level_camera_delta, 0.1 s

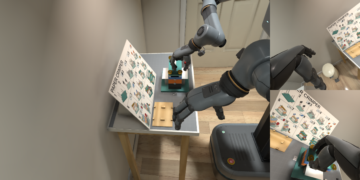R 149 648 805, -2 100 0, -93 -2 38, 34, tips 16 21 123, 26 72 125, 6 72 125, -13 41 65. L 119 451 337, 0 100 0, 100 0 -9, 96, tips 17 13 122, 29 -106 123, 6 -107 125, -18 -107 121. Base. Camera 1609, -9 69 72, 99 14 0

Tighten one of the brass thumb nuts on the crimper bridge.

R491484501500488500501t500500500i500499500m500500500r500499501 L500500500500500500500 B500500500
